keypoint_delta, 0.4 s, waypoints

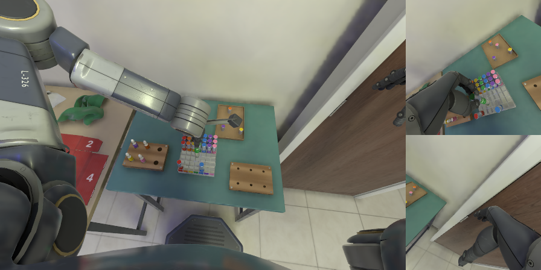R 465 337 298, 0 100 0, 12 0 99, 96, tips 15 -12 123, 21 106 124, 4 106 125, -13 107 122, -28 104 102. L -21 511 282, -3 98 -21, 5 -20 -98, 8, tips 15 -35 124, 24 -57 125, 6 -59 125, -10 -43 56, -22 -42 50. Base. Head 7 59. Camera 1548, 0 86 51, 100 0 0

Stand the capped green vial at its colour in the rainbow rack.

R500500500500500500500500500 L495547479500502508501498492t502482493i498510496m499510495r500500500l500500500 B500500500
